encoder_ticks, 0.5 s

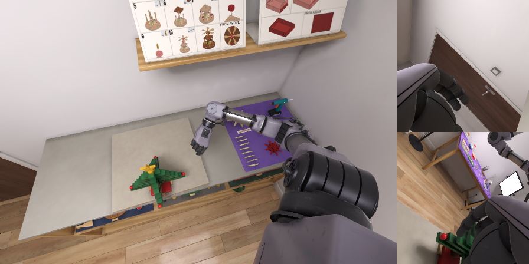R joints -6 51 100 100 -82 -120, 381 -371 218, 38 28 -88, -44 89 9, 26, tips 15 18 124, 23 74 125, 5 44 74, -11 40 66, -27 37 59. L joints -14 9 135 0 -40 0, 478 295 395, 69 8 -72, -73 12 -68, 42, tips 15 -18 124, 23 -76 125, 5 -75 125, -13 -76 122, -34 -76 109. Torso joints 695. Base. Head -60 58. Camera 194 -60 944, 27 -46 -84, -87 -50 0
1984,2630,3184,3185,1114,682,26,15,18,124,23,74,125,5,44,74,-11,40,66,-27,37,59,1886,2147,3581,2048,1589,2051,42,15,-18,124,23,-76,125,5,-75,125,-13,-76,122,-34,-76,109,695,0,0,2048,1363,2704

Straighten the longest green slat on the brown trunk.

1985,2637,3181,3193,1114,679,26,15,18,124,23,74,126,5,44,74,-11,41,65,-27,37,59,1886,2146,3581,2047,1588,2050,42,15,-18,124,23,-75,125,5,-75,125,-14,-76,122,-34,-76,109,695,0,0,2048,1363,2704
